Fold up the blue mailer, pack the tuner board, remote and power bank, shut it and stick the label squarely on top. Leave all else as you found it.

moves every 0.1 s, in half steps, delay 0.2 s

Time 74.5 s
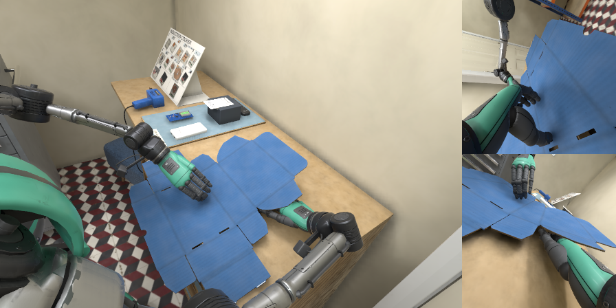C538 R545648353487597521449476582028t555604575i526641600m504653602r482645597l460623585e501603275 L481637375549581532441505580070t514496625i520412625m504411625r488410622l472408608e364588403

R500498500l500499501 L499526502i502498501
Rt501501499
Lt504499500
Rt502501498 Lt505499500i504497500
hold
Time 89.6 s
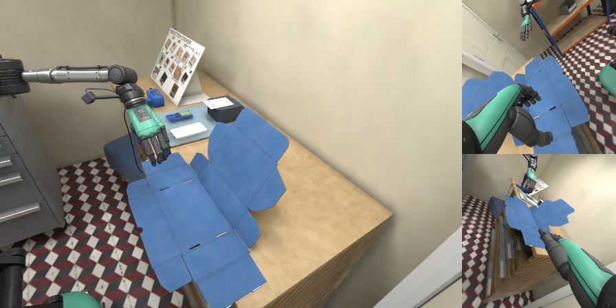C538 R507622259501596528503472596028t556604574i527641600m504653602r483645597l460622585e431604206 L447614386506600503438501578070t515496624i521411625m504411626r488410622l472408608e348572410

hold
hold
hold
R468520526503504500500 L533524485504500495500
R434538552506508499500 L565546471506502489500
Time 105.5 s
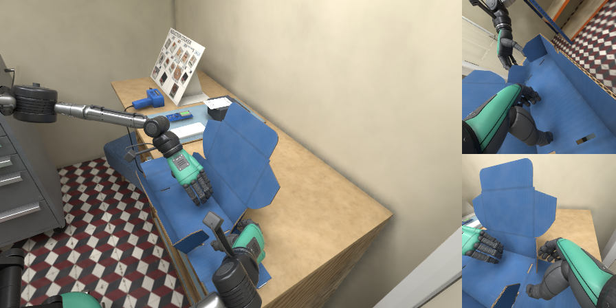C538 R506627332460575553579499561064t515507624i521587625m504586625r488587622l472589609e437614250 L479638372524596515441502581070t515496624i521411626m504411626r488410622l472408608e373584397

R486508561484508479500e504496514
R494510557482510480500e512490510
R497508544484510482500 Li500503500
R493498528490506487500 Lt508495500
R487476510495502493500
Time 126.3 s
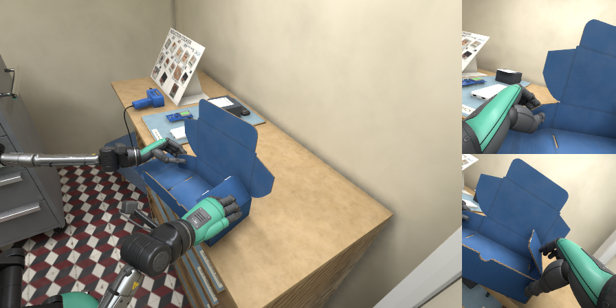C538 R497622339524588540563454563079t515503627i519598626m504598625r487596622l472596606e435613230 L469631401588545485465542416000t516457622i518443624m504450625r487450622l472447609e334616376

R496504515463492498500t500501500i502497500m500499500r500498500l500499501
R497504513463492498500t500503500i502496500m500498500 Lt495474486i501522489m502513492
R497502510468494497500t500505500i502495500m500498500
R498502506480496499500t500505500i501495501m501497500r500498500l500499501
Rt500506500m501496500r500497500l500499500 Li499523488m503515491
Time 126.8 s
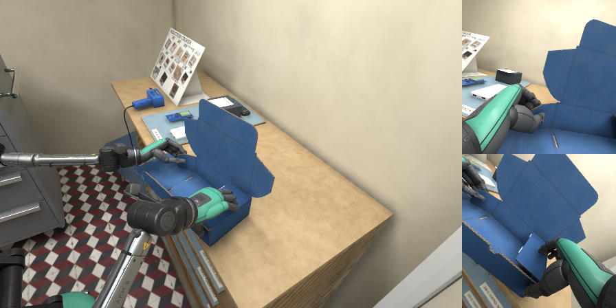C538 R496623341525596513557474578077t515504626i520594626m503597625r488594622l472594607e444608238 L469631401588545485465542416000t516457622i521443624m502450624r487450622l472447609e334616376

Ri500497500
R500500500500500500500i500497500 L500500500500500500500
R500500500497500500500t500505500i500497500m500496500r500499500l500499501 L500500500m501513492
R499500502492498501500i500496500m500496500r500498500
R499500502489496501500
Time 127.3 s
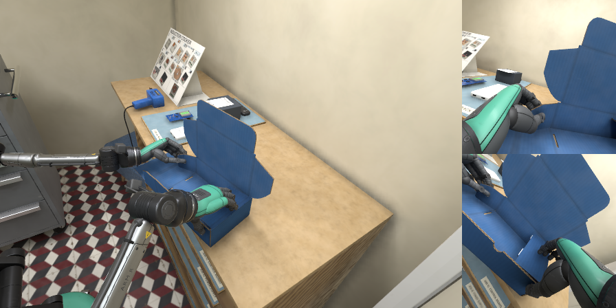C538 R496623341525596510557477579072t515507626i521592626m504595625r488592622l472593608e445608240 L469631401588544485465541416000t516457622i519444624m505450625r487450622l472447609e334616376

Rt500505499m500496500r500498500l500498501 Lm500512493
Ri500497500m500496500r500498500
Rt500502500i500498500r500498500l500498501
Rt500501500i500497500m500495501r500496500l500496501 Lm504516490
R497502497498502499500t500500499r500496500
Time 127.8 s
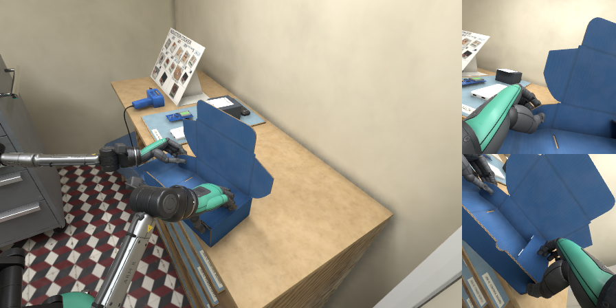C538 R496623341525597506555481581067t515509625i520589626m504593625r488588622l472590609e446607241 L469631401588545485465541416000t515457622i519444624m502450625r487450622l472447609e334616376

R485502496498508499500t500499499i500499499
R474502494499514502500l500499500 Lm502514492
R467502496499516502500t500497500i501504500m501500500r500503500l500500499
R465502495499516502500t500495500i501503500m501498500r500506500l501504499
R465502495499516502500t500493500i500504500m501501500r500509500l500507498
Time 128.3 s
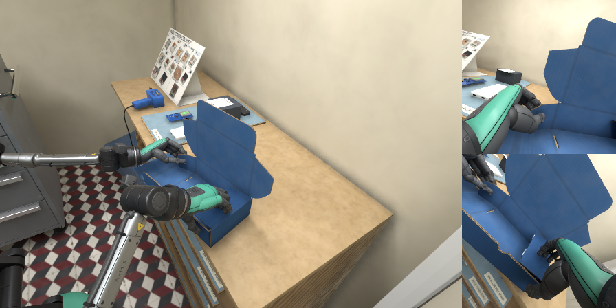C538 R493623340526597504560481577067t515507624i521588625m503592626r488585622l472586610e445608241 L469631401588545485465541416000t515457622i519444624m504449625r487450622l472447609e334616376

R473500496499514502500i500503500m500501500r500506500 Lm501513492
Rl500504499
Rl500501500
R501502498l500501500 Lm502515491
R498500499500500500500m500498500l500501500
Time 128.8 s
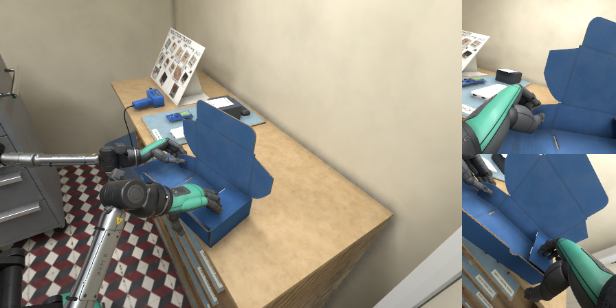C538 R486623340526597501568481571079t515500624i521593625m504595625r488594622l472594607e442611243 L469631401588545485465541416000t515457622i519444624m502449625r487450622l472447609e334616376

R496502499500502500500
R494502501 Lm500512493
R496502499m501497500
hold
hold
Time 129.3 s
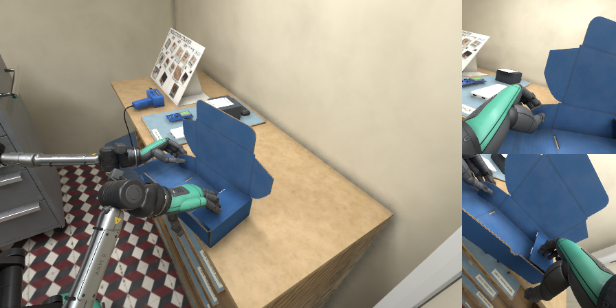C538 R486623340526597501569481570079t515500624i521594625m504595625r488594622l473594607e441611243 L469631401588545485465541416000t515457622i519444624m506449625r487450622l472447609e334616376

hold
R511502499496486499500t500499500i500501500m500498500r500501500l500502499
R521504499492470501500t500498500i500502500m500500501r500503500l500503499
R530502499490464500500
R531502497492462501500m500503501
R529504496492462501500t500498500i500502500m500503500r500501500l500502499
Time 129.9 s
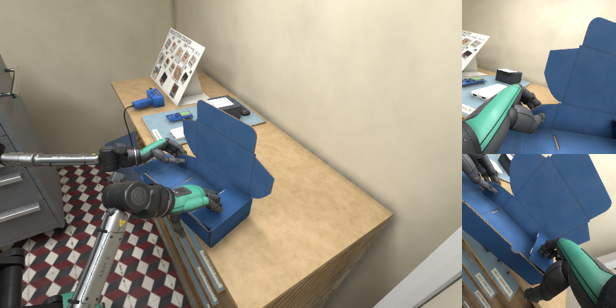C538 R488624339526597501559484579080t515498624i521595625m504593625r488596622l473595607e445608241 L469631401588545485465541416000t515457622i519444624m506449625r487450622l472447609e334616376

R529502496492464501500m499504500r500502500
R527502499493468499500t500497500i500503500m499506500r500503500l500503499
R524502499493470499500
R521504497494472498500t500496500i500504500m500508500r500504500l500503498
R521504497494474498500t500498500i500502500m500506500r500502500l500502499
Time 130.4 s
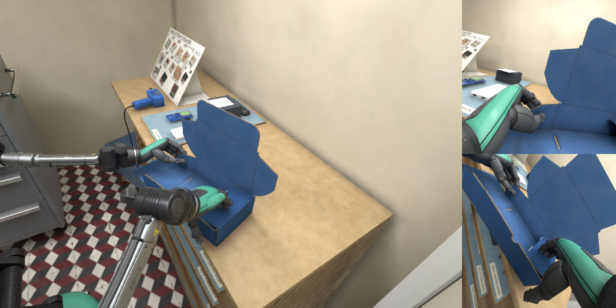C538 R495624339526596502531489594088t515495624i521598625m504598625r488599622l472599605e451602238 L469631401588545485465541416000t515457622i519444624m506449625r487450622l472447609e334616376

R521504497494476498500t500496499i500504499m500508499r500505500l499505497
R520502498494476498500t500499500i500501500m500503500r500501500l499503499
R514502501496478499500m501500500
R509502505497482500500t500504501i499496501m500497501l500499501
R508504506498484499500m500495500r500497500
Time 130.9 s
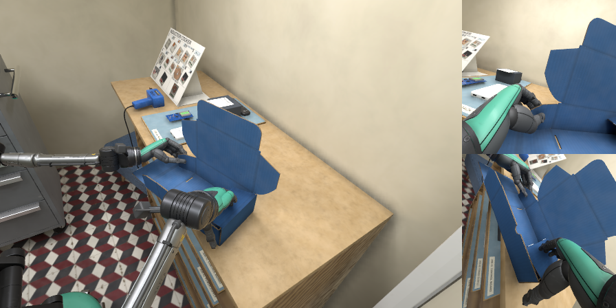C538 R500624338528596504508494599096t514491624i521603625m504608625r487603622l472601604e454598238 L469631401588545485465541416000t515457622i519444624m506449625r487450622l472447609e334616376

R508504506498486499500t500505500i500495500m500495500r500496500l500497502
R508504506499486502500m500495500
R509502508499484502500t500503500i500496500m500494501r500496500l500497501
R509502508497484500500t500503500i500496500m500494500r500496500
R506504508497486500500t500504500i500495500m500495500r500496500l500499500
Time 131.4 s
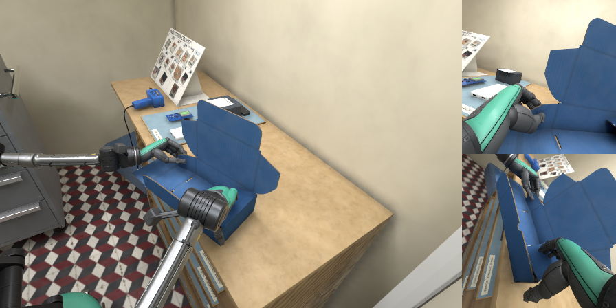C538 R502625340527596507494495600087t515497624i521598625m504601625r488598622l472598606e456597241 L469631401588545485465541416000t515457622i519444624m506449625r487450622l472447609e334616376

R506504508497486500500t500504500i500496500m500495500r500496500l500498501
R508504506497484500500t500504500i500495500m500494500r500496500l500496502
R505504507496482499500t500504500i500496500m500494500r500496500
R505506507496482499500m500498500r500494500l500495502
R502506507496482499500t501517499i500491500m500495500l500496501
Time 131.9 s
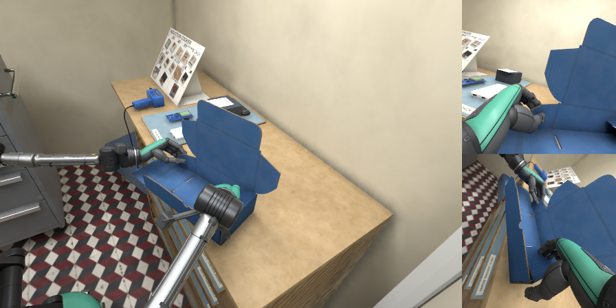C538 R504625342525596509479496598074t515503625i521591625m504593625r488592622l472593608e457594245 L469631401588545485465541416000t515457622i519444624m506449625r487450622l472447609e334616376

R504506508496482499500t502526498i500486500m501493500r500495500l500495501
R504506508496482499500t502535493i500480498m501488499r500496500 Lt497474486m500513492
R504504508496482499500t503537490i499478497m500487499r500495500l500496500
R501504508497482497500t503525493i499486498m500492500
R501502511497482497500t502516495i500490498m500492499r500497500l500497500
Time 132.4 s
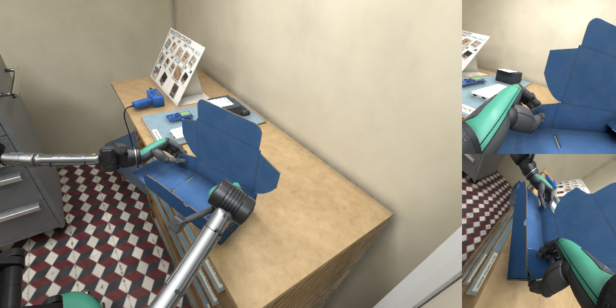C538 R505627344525596510464500593039t515525623i521576625m504582624r488584622l472586610e459592250 L469631402588545486465541416000t515458622i519443624m502450624r487450622l472447609e334616376

R501502511498482499500t500499500i501501500m500501500r500501500l500501500
R501504511497482500500t499497501i501502501r500499500l500499500
R504508511497478500500t499497501i500504501m500504500r500501500l500501500
R506514508500476500500t499495501i500503501m500499501r500497500l500499500 Lt496473485i501523488
R506518508502474501500t500496501m500497501r500495500l500496500
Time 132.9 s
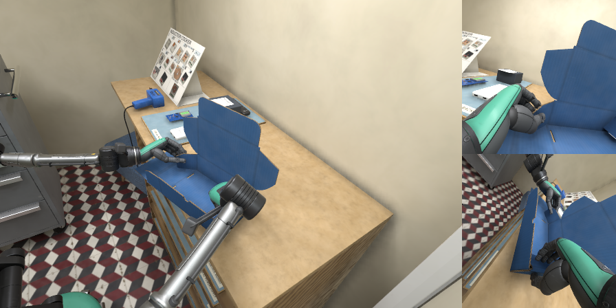C538 R505627346524596511449503586033t515526623i521572625m504578624r488581622l472583610e460589256 L468631402588544486466541416000t516458623i519443624m502451624r487450622l472447609e334616376

R507520504504474501500m500494501r500492500l500493500
R511516499513478500500t500499500l500491500
R511516493522482502500m500499500r500494500l500495500
R512516489526484503500t501512498i500494499m500499500l500496500
R510516488529486503500t502517497i500492499
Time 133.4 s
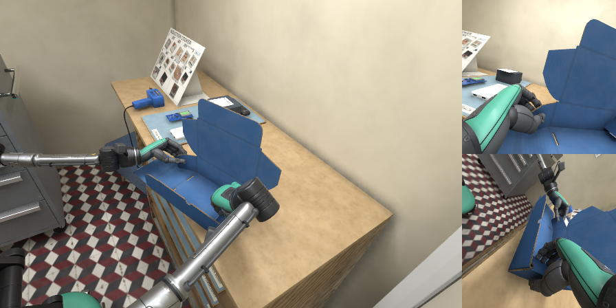C538 R507631347520596520433499574039t515520624i521574625m504574625r488574622l472576610e460587262 L469631401588544485465541416000t515458623i520444624m502451624r487450622l472447609e334616376

R512516489529486503500t501513498m500498499
R510514490527486502500t501511498i500491499m500496499r500497500l500497500
R505510494517492501500t501510498i499490498m500495499r500496500l500497500
R501506498507498501500t501509498i499490498l500496500
Rt502511498i500490498m500496500r500497499
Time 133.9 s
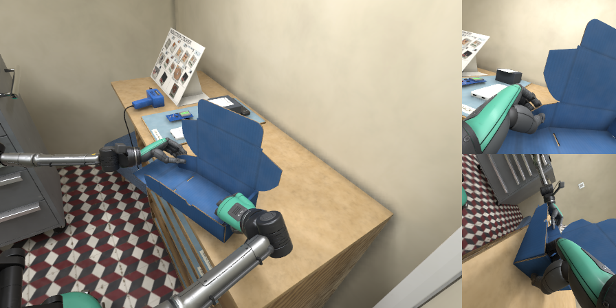C538 R510634345513588546423479560024t515531623i521569625m504570624r488569622l472571610e459589262 L469631401588544485465541416000t515458623i520444624m502451624r487450622l472447609e334616376

R500502500t502512497i500489498r500496499l500497500
Rt502514496i500488497m500496499
R497504497499500502500t502517495i500487497m500495499l500497500
R494504495497502503500t502518494i500487496r500497499 L501500498
R485504487498504506500t503519494i499486496m500495499r500496499 L500500497
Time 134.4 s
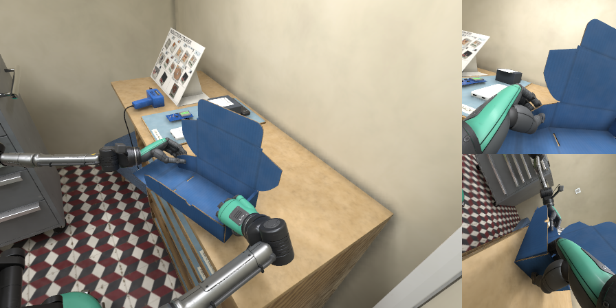C538 R510634345513587548423478560021t515531623i521567625m504567624r488566622l472567610e459589262 L469631401588544485465541416000t515458623i520444624m502451624r487450622l472447609e334616376

R475504480496506507500t503520493 L498500493
R466504475495510509500t503521493 L499498492t495472485
R460504473494510511500t504522492i500485495m500495498 L500498490
R456504472494512513500e484528440 L500498490
R455504473496512515500t504524491i500484495m501494498 L498500490
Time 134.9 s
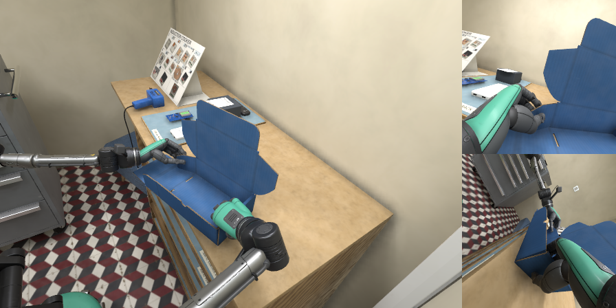C538 R504634341511589545427476564019t514532623i520566625m504566625r487565622l472565610e456596252 L468631400588545485465541416000t515458622i520444624m502451624r487450622l472447609e334617376

R452504473496512515500i500483494r501496499 L498500490
R455504476497510513500t503525490i500482494m501493498 L498500490
R461504481495508512500t503526489m500493497 L499500492
R470504486498506512500
R484504492507500514500t503527489i499480493m500492497
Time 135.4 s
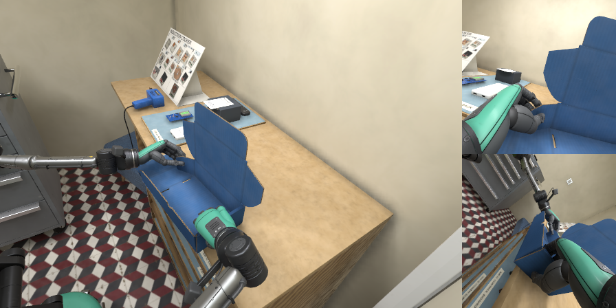C538 R494634335507591542436472572018t515533623i521566625m504566625r488565621l472565610e452601239 L468631398588544485465541416000t515458622i520444624m502450624r487450622l472447609e333617374

R495506493516496516500t503528488i499479492 L501500498
R498506496519494515500t503528488l501499499
R500504497514494511500t504529487i499478491m501491496r500495499l501498499
R497504500508496506500l501495499
Rm500492497r500495498l501496499
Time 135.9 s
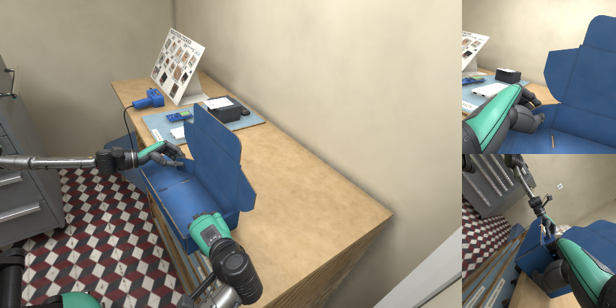C538 R491635333497587550439459568015t515535622i521565625m504565624r488565621l472566609e450603239 L468631397588544485465541416000t515458622i520444624m502450624r487450622l472447609e333617374

R495502503493504496500t503528487r500495498
R495500503484506492500
R493500505479508488500
R495500506479508488500
R496500505486506491500
